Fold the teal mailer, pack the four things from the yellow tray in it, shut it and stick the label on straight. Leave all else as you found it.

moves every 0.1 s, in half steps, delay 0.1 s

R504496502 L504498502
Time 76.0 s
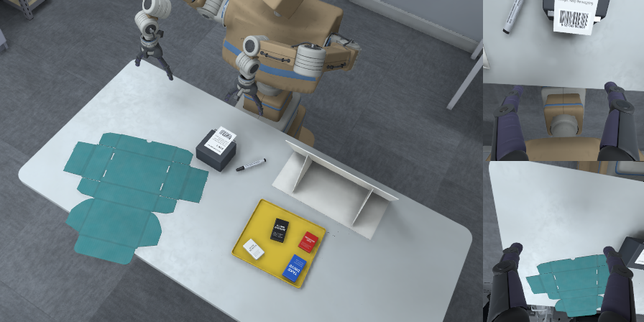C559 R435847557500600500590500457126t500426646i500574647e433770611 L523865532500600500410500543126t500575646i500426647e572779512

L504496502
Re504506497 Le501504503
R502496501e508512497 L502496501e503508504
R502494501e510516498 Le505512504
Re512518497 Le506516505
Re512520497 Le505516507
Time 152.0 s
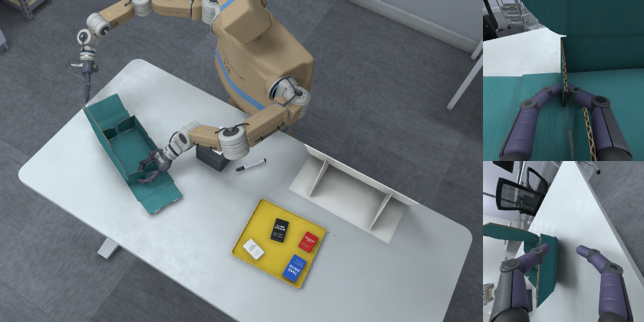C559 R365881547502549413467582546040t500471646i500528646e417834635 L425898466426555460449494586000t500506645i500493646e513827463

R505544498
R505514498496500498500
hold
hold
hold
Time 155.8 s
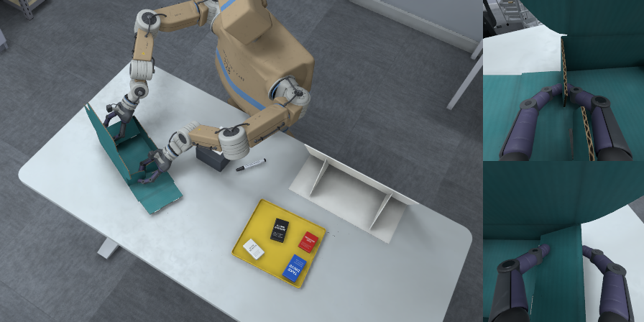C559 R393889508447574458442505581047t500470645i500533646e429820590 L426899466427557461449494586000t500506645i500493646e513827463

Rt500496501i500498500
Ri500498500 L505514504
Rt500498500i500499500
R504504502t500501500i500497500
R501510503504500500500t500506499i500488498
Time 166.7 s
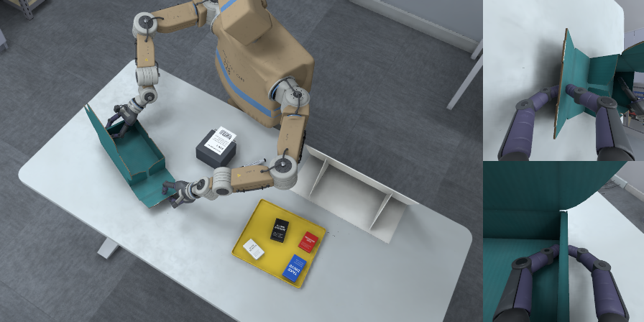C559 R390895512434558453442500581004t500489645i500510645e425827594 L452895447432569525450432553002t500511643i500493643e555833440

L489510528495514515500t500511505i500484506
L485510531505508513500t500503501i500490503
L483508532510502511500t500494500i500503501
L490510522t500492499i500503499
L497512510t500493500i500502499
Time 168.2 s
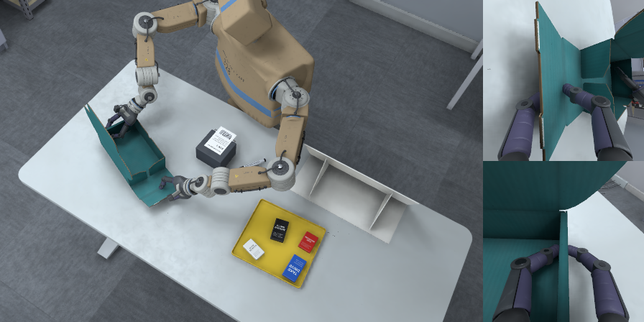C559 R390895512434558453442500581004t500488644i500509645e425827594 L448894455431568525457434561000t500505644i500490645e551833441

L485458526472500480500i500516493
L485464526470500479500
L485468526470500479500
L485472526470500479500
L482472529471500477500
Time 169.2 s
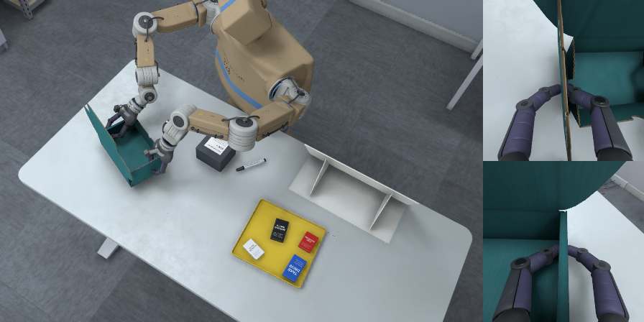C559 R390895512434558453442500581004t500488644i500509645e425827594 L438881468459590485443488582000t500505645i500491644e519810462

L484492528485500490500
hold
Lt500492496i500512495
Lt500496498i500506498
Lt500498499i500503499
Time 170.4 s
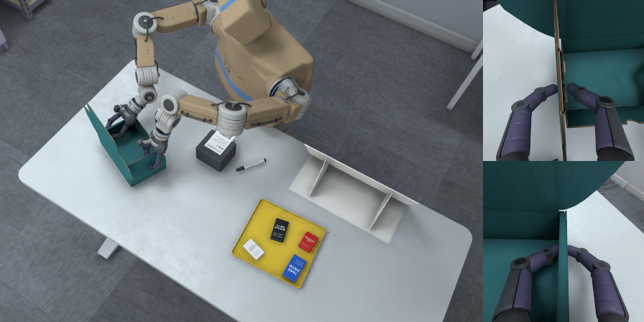C559 R390895513434558453442500581004t500488644i500509645e425827594 L436880472465591476443499582022t500518646i500479646e510807474

Lt500506500i500484500
Li500490500
Li500496500
Li500500501
Li500503501
Li500505501
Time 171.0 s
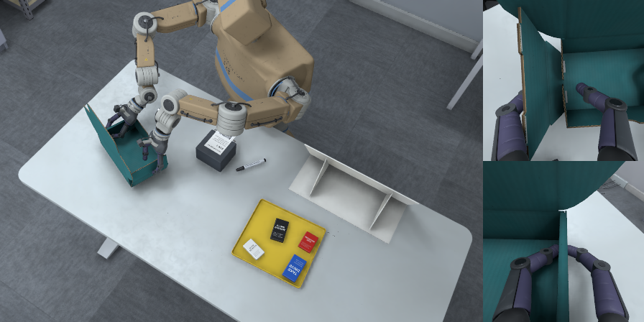C559 R390895513434558453442500581004t500488644i500509645e425827594 L436880472465591476443499582052t500528646i500460646e510807474

Li500506500
Li500507500
Li500507500
Li500507500
Li500506500
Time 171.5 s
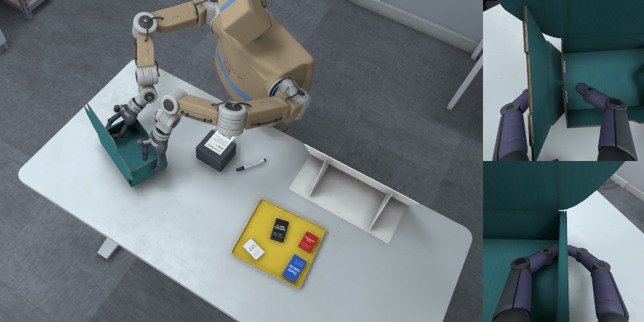C559 R390895513434558453442500581004t500488644i500509645e425827594 L436880472465591476443499582045t500528646i500466647e510807474

Li500506500
hold
hold
L504496502
L511486492505500503500
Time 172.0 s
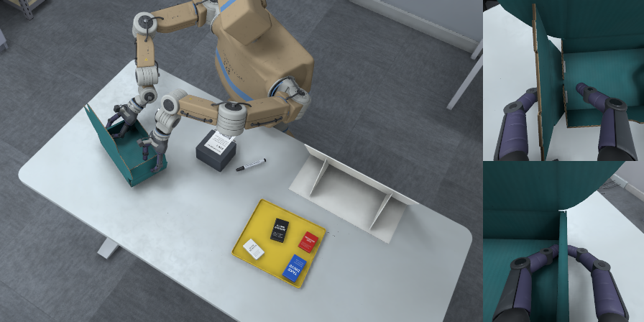C559 R390895513434558453442500581004t500488644i500509645e425827594 L436880472465591476443499582041t500528646i500470647e510807474

L518472477512500508500
L529458458518498513500i500501499
L535452446524498518500
L531460444527500522500i500499499
L525474448529500523500i500498500e579520434
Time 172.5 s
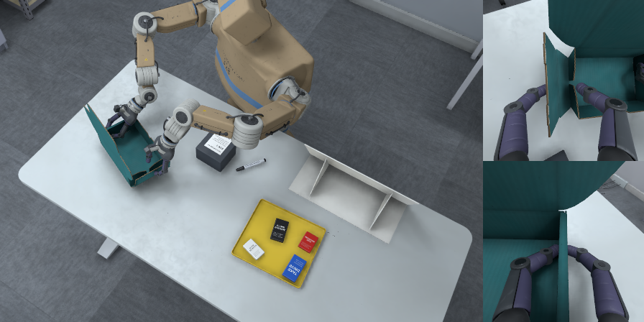C559 R390895513434558453442500581004t500488644i500509645e425827594 L442870462453588492444477580040t500528646i500471646e527806456

L521484448529500523500
L519490447528500525500
L516498448528498525500i500501500
L515504445530498526500i500502500
L515516445528498525500
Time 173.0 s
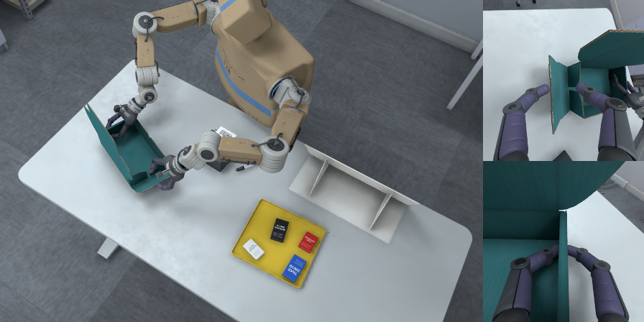C559 R390895513434558453442500581004t500488644i500509645e425827594 L446869448435575513452446569041t500528646i500471646e547817443

L514524443528496525500
L513532446528496525500
L510538447528496525500
L508550455526498524500
L506560465526498524500
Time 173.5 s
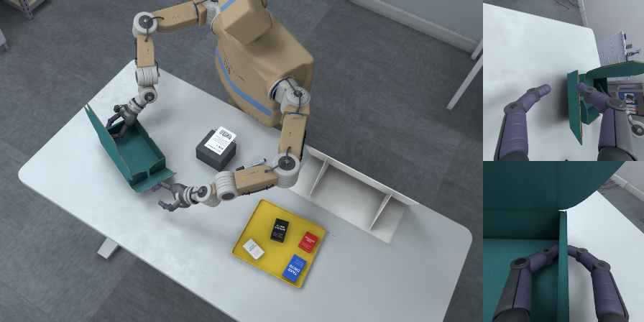C559 R390895512434558453442500581004t500488644i500509645e425827594 L448877434422556527463423552040t500528646i500472646e555829440

L504570482522498519500
L501568498517498515500
L499542506
L500514504
L500498504502500501500
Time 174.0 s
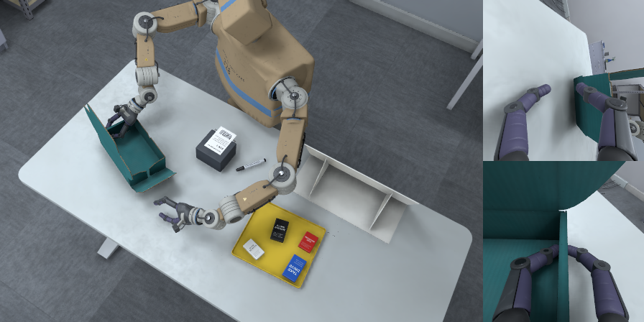C559 R390895512434558453442500581004t500488644i500509645e425827594 L448892431415541534473412539040t500528646i500472646e555845441

hold
L501496503500500500500
Rt500511496i500485493 L499496506
R504506502t500518492i500475486 L490496526500498500500
R505506498498498504500t500521490i500471483 L479498548499494502500t500503500i500498500
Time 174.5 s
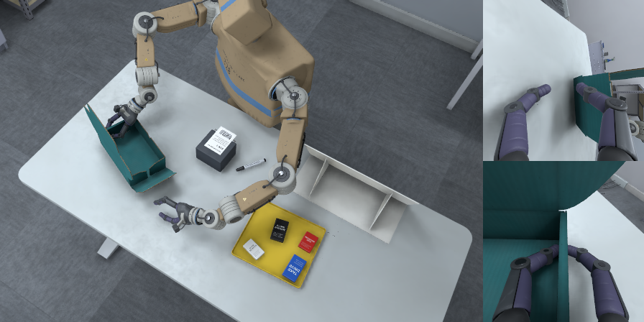C559 R390895512434558453442500581004t500489644i500509645e425827594 L447892433415540534473411538040t500528646i500472646e555845441

Ri500470482 L470496557
L466494557497496501500
L463492553497496501500
L462490555497494501500t500505500i500494500
L465484554496494500500
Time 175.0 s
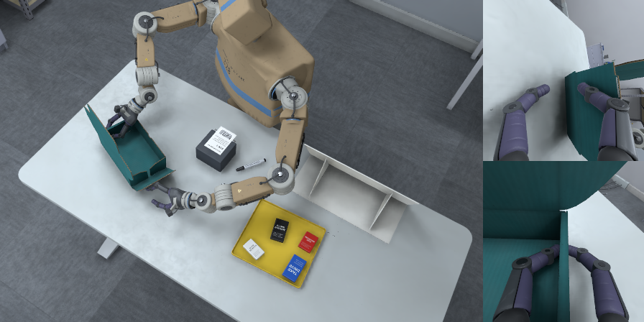C559 R391895512434558452441500581003t500490644i500509645e425827594 L438891447413540529472412538046t500532646i500469646e553847442

L464478556494494499500t500506500
L465474554489494499500
L468472549486492498500t500503500
L471472546479492492500
L473474542473492487500
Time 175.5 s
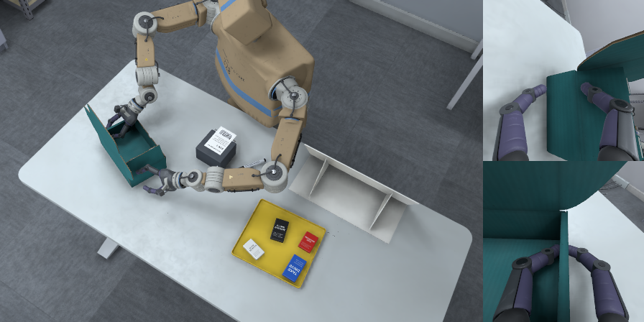C559 R391895512434558452441500581003t500490644i500509645e425827594 L429885459412545518467417546054t500535645i500465646e546844443

L475480543468494483500t500503501
L476488542468496480500
L478494536467498477500e425452531
L482500529467498477500e427452536
L488504521467498477500
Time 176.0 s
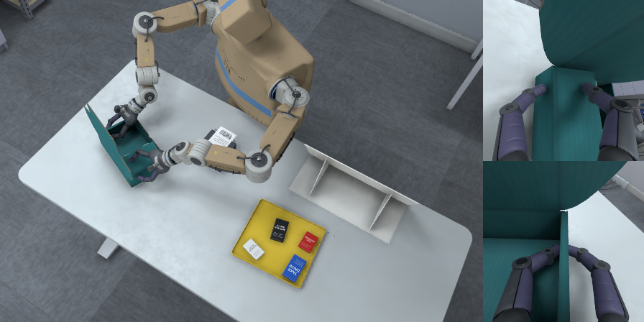C559 R391895512434558452441500581003t500490644i500509645e425827594 L423883468421561499453440565058t500538646i500464646e531833449

L493506514469500476500t500499500i500502500
L495508511469500476500t500494499i500511499
L496510509469500476500
L496514509469500476500t500494499i500512499
L496518509468498478500t500494499i500512498
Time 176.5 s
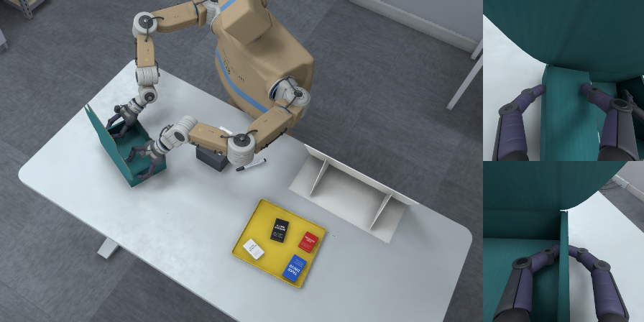C559 R391895512434558452441500581003t500490644i500509645e425827594 L422885469434573480444471578054t500535646i500464646e516825460

L497522510468498480500t500494499i500513498
L497524510470500483500t500495499i500514498
L498518508481500489500t500497500i500512499
Lt500501501i500509500
Lt500504501i500506500
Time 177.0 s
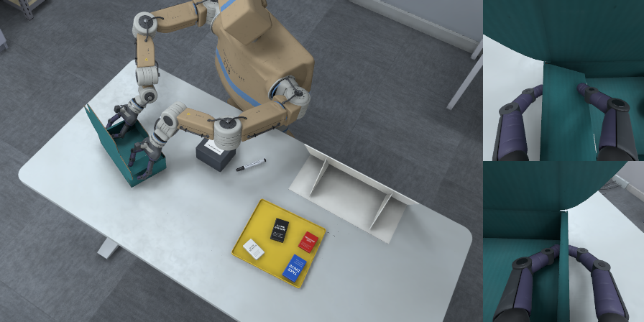C559 R391895512434558452441500581003t500490644i500509645e425827594 L422889470443574463441495581048t500529645i500465646e507823471

Lt500505501i500505500
Lt500504500i500504500
Lt500503500i500503500
L501506503501500498500t500498500i500508499
L504512502498500495500t500491498i500520496
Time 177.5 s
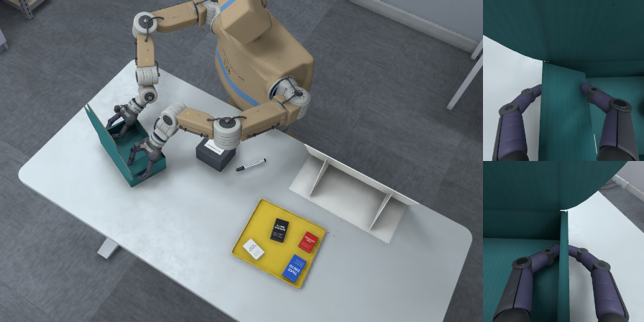C559 R391895512434558452441500581003t500490644i500509645e425827594 L422889470443574463441495581055t500535645i500463646e507823471

L504516500496500494500t500485497i500528493
L504518500495500493500t500486497i500528493
L504520502497500492500t500486497i500530492
L503520504501502494500t500487497i500531491
L503520504504502495500t500488497i500532490
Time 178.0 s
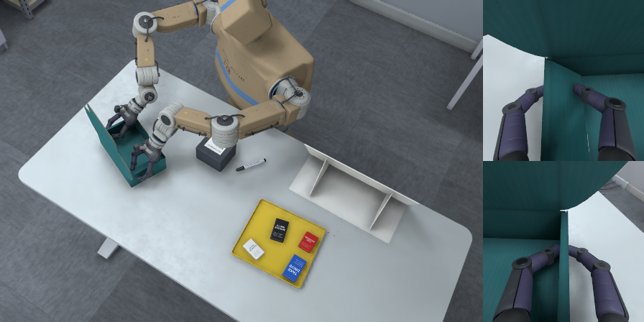C559 R391895512434558452441500581003t500490644i500509645e425827594 L423893468448575459441503581030t500520643i500473645e505825474

L503518504506500496500t500490497i500531489
L503518504506500496500i500530489
L504518506504502495500t500494497
L503518508503502495500t500494498i500528489
Ri500469481 L504520506502502492500t500493497i500528488
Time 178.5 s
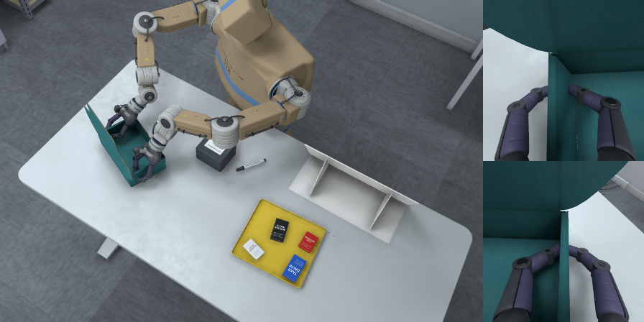C559 R391895512434558452441500581003t500490644i500510645e425827594 L423895467450577460441503581018t500515642i500480644e505826474

L504522506502500492500t500491496
Lt500490495i500529487
L505520504506502501500t500489495i500530486
L509516500514502507500i500531486
L511514496522502510500t500488495i500532485
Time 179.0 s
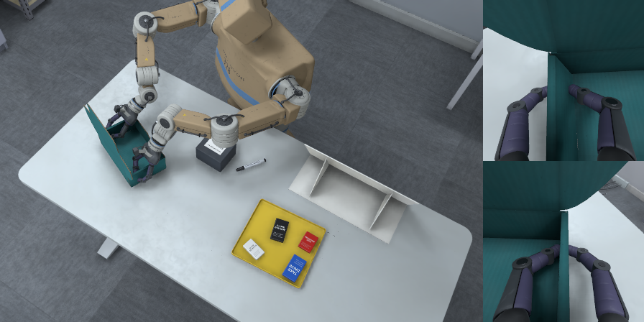C559 R391895512434558452441500581003t500490644i500509645e425827594 L424895467449577463441500581018t500515641i500481643e507826472

L511514496522502510500t500482493i500535483
L510514498520500510500t500480492i500535483
L509512500516500508500
L507512499512500503500t500478490i500532484
hold
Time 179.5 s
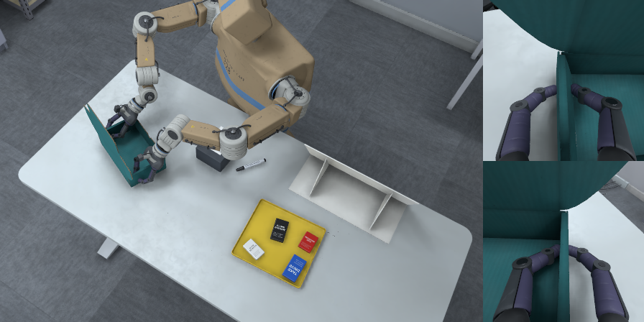C559 R391895512434558452441500581003t500490644i500509645e425827594 L424895466442577474442484580016t500518643i500485643e513828463

L505512503504500500500
hold
hold
L505506503
L505500503504500500500
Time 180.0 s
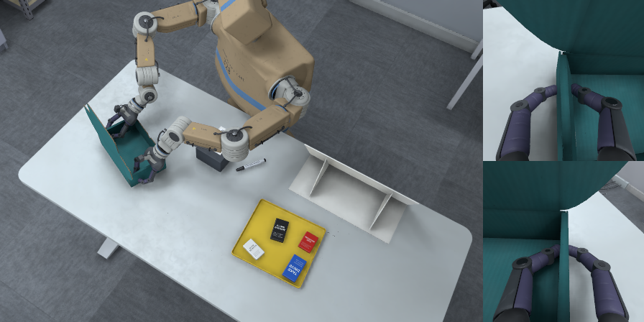C559 R391895512434558452441500581003t500490644i500509645e425827594 L424895466441577474442483580016t500517643i500485643e514828462

L505496503
L504492502504500500500
hold
Lt500479489i500532483
Lt500482491i500531483
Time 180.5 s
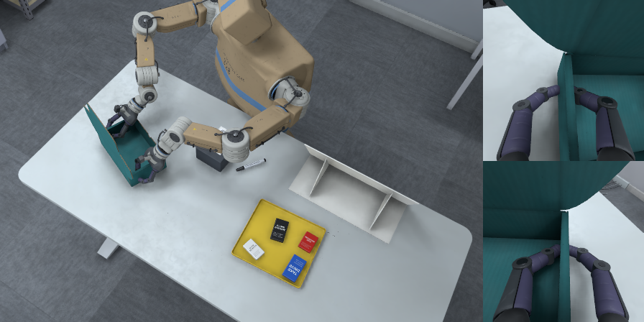C559 R391895512435558452441500580003t500490644i500509645e425827594 L425894465441577475442482580004t500509641i500489642e515827461

Lt500483491
Li500532482
hold
L501498507499500502500t500485492i500529485
L500508509486498502500t500489494i500523489
L500516509473498505500t500492496i500519492
L502514510472498507500t500494497i500516493
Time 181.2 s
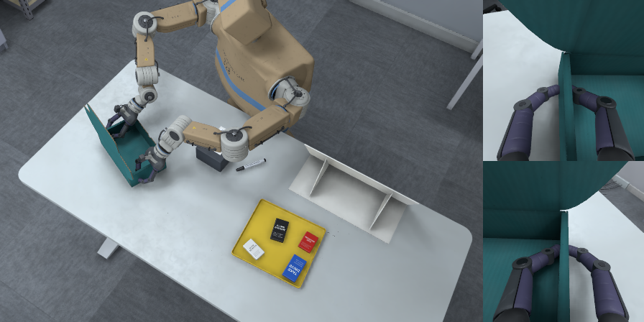C559 R391895512434558452441500581003t500490644i500509645e425827594 L425895465440573466442489580004t500509642i500489643e513828464

L502512510480500506500t500496498i500514495
L500512509482500505500i500512496
L500512509481500507500t500497499i500511496
L503514508480500510500t500498499i500511496
L503514508478500514500t500499500i500511496
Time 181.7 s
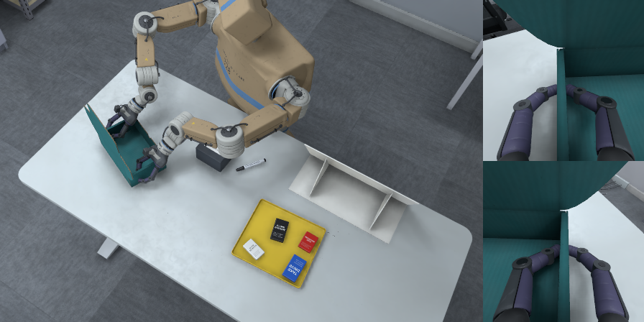C559 R391895512434558452441500581003t500490644i500509645e425827594 L425895465435560453441501581005t500509642i500488644e510830467

L503516508482500514500t500499500
L505520509487500514500t500497500i500513496
L503522508489500513500
R503506499499500502500
L504516506499500506500t500497499
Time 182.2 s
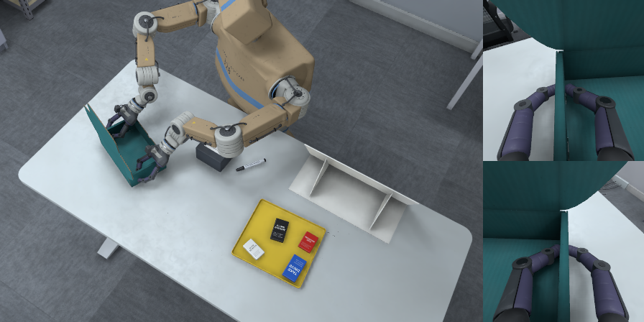C559 R391895512435559452441500581003t500490644i500510645e425827594 L425895466434556450441503581005t500509643i500487645e509831468

L502508505505500503500
L500506504502500505500
L500504504
hold
L502504505498502504500
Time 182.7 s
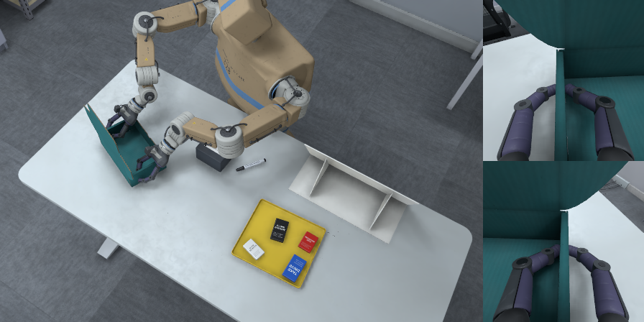C559 R391895512435558452441500581003t500490644i500509645e425827594 L425895466434558452441500581005t500509643i500487645e510830467

hold
hold
R504508500t500515493i500475487 L504508506499500502500t500498499i500511496
R504512500t500505498i500491497 L506512505t500499500i500504499
R505516498499498502500t500499500i500501500 L506516505t500501500i500499500
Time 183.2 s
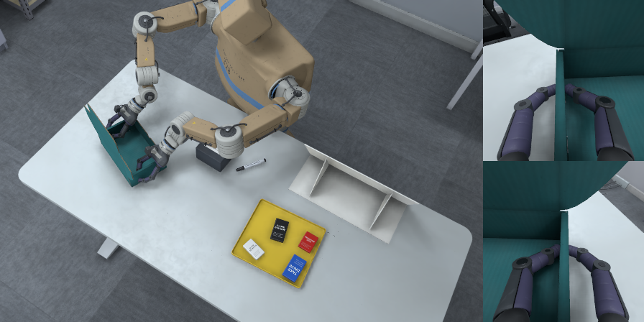C559 R391895512434558452441500581003t500490644i500510645e425827594 L425895466435558452441500581006t500509643i500487646e510830467

R504520500t500497500i500503500 L505520504t500503500i500497500
R503520499498500504500t500495500i500504500 L505520504498500504500t500503500i500497500
R502514501498502504500 L504514502498500504500t500503500
R500494500503500499500t500498500 L503494499501500498500
R498470499506500492500t500498501i500503500 L501468498506498492500
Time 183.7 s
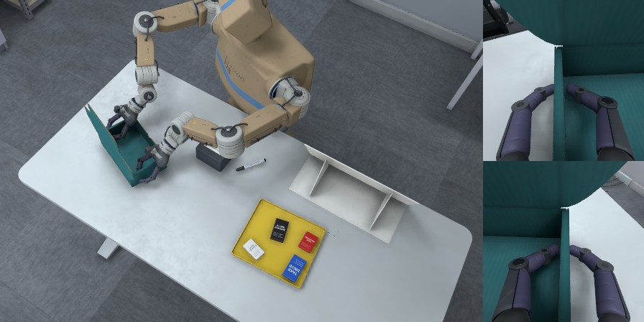C559 R391896512438562453440500580013t500485644i500515646e425826594 L426896467436562455441499581014t500513643i500483646e510830467

R503440504507502486500t500497501i500503500 L506440501511498490500
R512424512506502478500t500497501i500503500 L516426508519500487500t500502501
R522426519501500474500i500502501 L527428513525502490500t500503501
R524438523498500472500t500503501i500497501 L530438517527502495500t500501503i500504501
R523460518500500478500 L523462516520500494500
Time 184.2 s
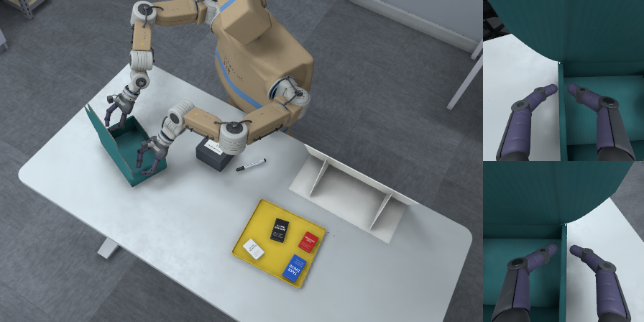C559 R394881515449574455440508580019t500482645i500518646e425817597 L429881468442574465441492581016t500515644i500483646e513821465

R518484509502498486500t500504500i500495500 L514486513512500493500i500504500e504482502
R514498502503498490500t500505500i500495500 L509498513508500493500t500496501i500506500e498482508
R513500504504500491500t500505500i500495500 L509498513508502493500t500495500i500506500e497488507
R515500505506500492500t500505500i500495500 L509498513508502493500t500494500e497494505
R516498503506498492500t500505500i500495500 L509498513508500493500t500494500i500506500
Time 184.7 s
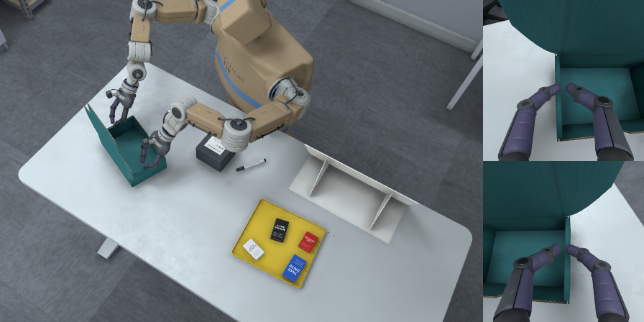C559 R399879517460581457441513580004t500490646i500511647e425813600 L432878472447581475442487580003t500510646i500491647e515814464

R514496502504498491500t500505500i500494500 L507500512505500494500t500498499i500502499
R513498504503498493500t500501500i500498500 L506500512505502494500t500492496i500513494
Rt500508496i500488494 L505498507t500482490i500527485e498496504
R504498500501500498500t500518491i500474485 Lt500479489i500530482e498494504
Rt500521488i500470481 Lt500486494i500520490
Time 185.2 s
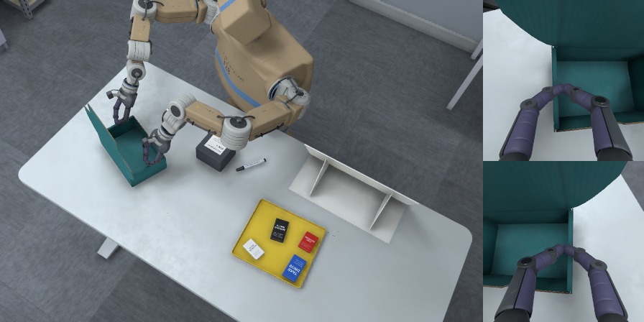C559 R401879517465584459441514579000t500494645i500506646e426812599 L434879474450584478442486580000t500505645i500495646e515813465

R504498502t500514493i500479489 Lt500494497i500510495
Rt500505497i500490495 Lt500500499i500503499
Rt500500499i500497499 Li500503499
Lt500499499i500502499
R501498503t500501499i500497499 L503498499
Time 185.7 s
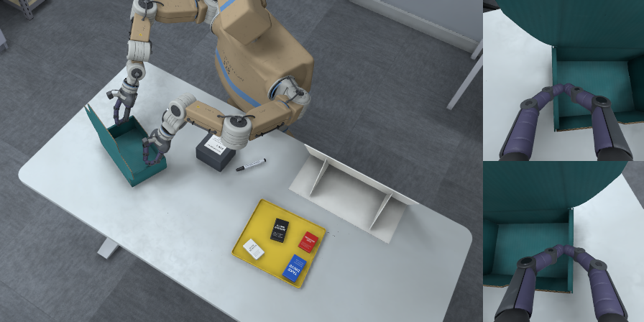C559 R401879517465584459441514579000t500493645i500506646e426812599 L434879474450584478442486580000t500508645i500494646e515813465

R500498504
L504498500
hold
R502498501
L502498501i500503498
R502502501 L502502501
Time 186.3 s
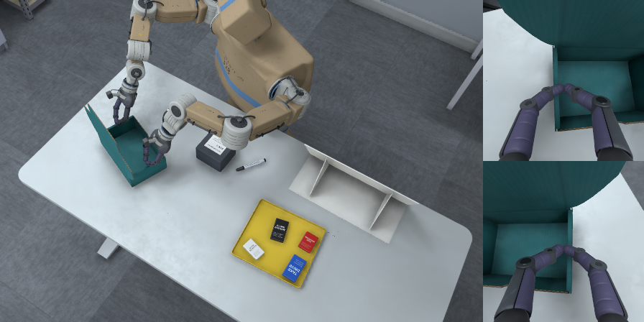C559 R401879517465584459441514579000t500493645i500506646e426812599 L434879474450584478442486580000t500508645i500494646e515813465

R502508501 L504508502500498500500
R502514501 L504514502i500503499
R502518501 L501518503
R501520503 L501520503
R501528503 L504528502
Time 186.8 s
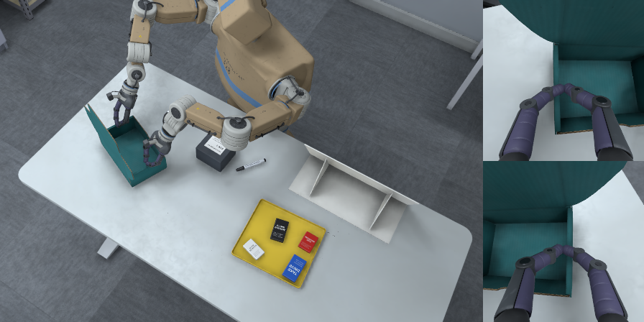C559 R401881517464583458441514579000t500492646i500504645e425814599 L434881474450583477441486579000t500508646i500495645e514815465

R504532502503498499500i500500501 L504530502
Rt500503499i500501501 L503530504i500500501
R504522500 L502522505t500497499
R504510500 L502510505
R506498501t500503498i500502502 L502498505t500497498i500498502
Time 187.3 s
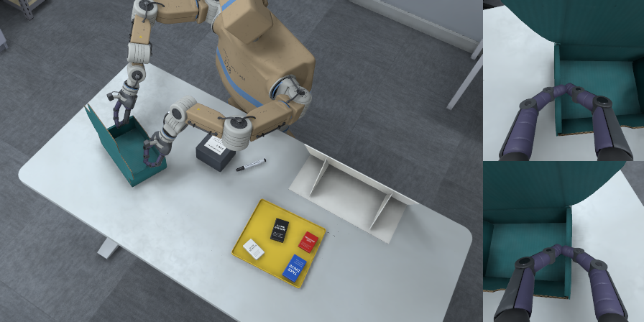C559 R400882517464584459440513579000t500491646i500503643e425815599 L434882474450583477441486579000t500509646i500497643e514815465

R505486503 L503488504
R504482502t500502499 L503484504
R504484502 L505484504t500498499
hold
Rt500499501i500502502 Lt500501501i500498502
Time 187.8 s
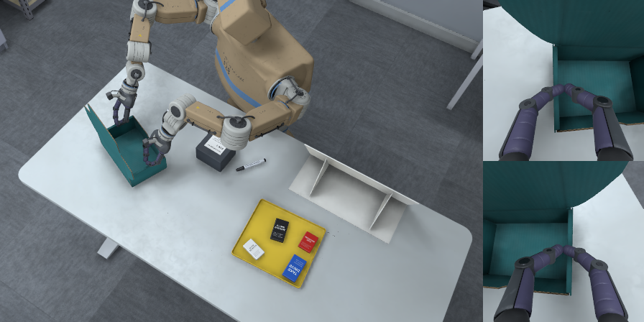C559 R401879517465584459440513579000t500491645i500506645e426813599 L434879474450584478441486579000t500508645i500494645e515813465

hold
R501486507497500501500t500484500i500518501 L505488498501500503500t500515501i500483502
R500466518496500500500t500473500i500528500 L514470494500500504500e518478491
R520458518498500499500t500469500i500533500 L529448492499502506500t500511500i500487500e535458483
R557466512508500497500 L543434494497506510500i500495500
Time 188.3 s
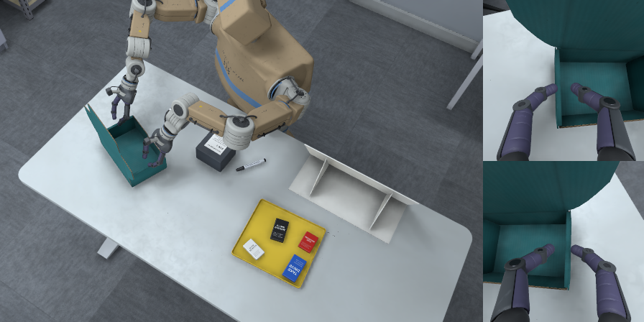C559 R402874520465583458440515579046t500467646i500530647e425810602 L437874473448582478442484580027t500522646i500479647e519808463

R589480499518498495500e541450456 L556426494495512511500
R604498488525498494500t500497500i500504500e564442431 L565424494492520512500t500499500e580458463
R598506485527498495500e573450426 L569424495489526513500i500501500e590458466
R590508488525498494500e573464431 L572422497487528514500
R563506493518498495500t500501500e555476455 L572420499487528514500
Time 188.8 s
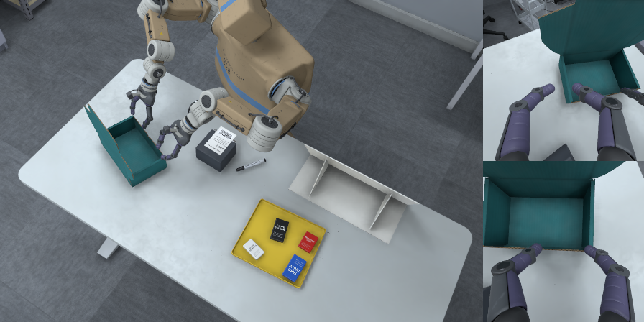C559 R426874517469592474439502579068t500457646i500542647e440797587 L453853472434573483460485590027t500522646i500479647e541798453

R529502499i500499499 L569422500488526512500t500499500i500501499
L568422502486526511500
L569420500486528511500
L569420500488528512500
L567422499488526512500
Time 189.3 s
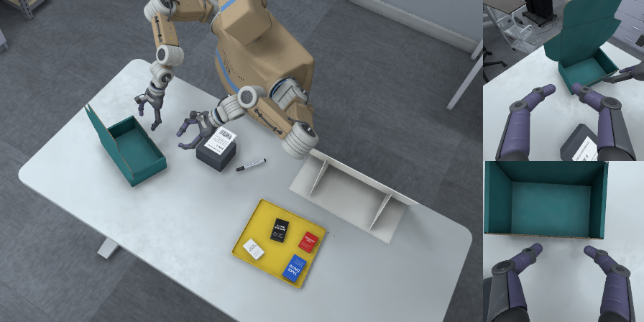C559 R430874517470593477439500579066t500458646i500541646e444796584 L469835471424564491482493598025t500521646i500480646e562797448

L560430500489524510500
L551440500491520509500
L535458501495514506500
L514480502
hold
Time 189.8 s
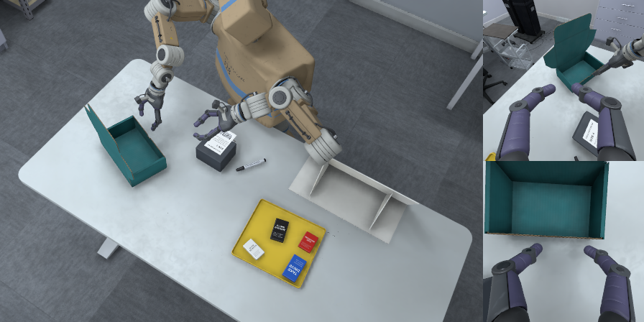C559 R430874517470593477439500579066t500458646i500541646e444796585 L482821471418557500499500600025t500521646i500480646e581802446

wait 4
L500496504
hold
hold
hold
B500502503
B498509512
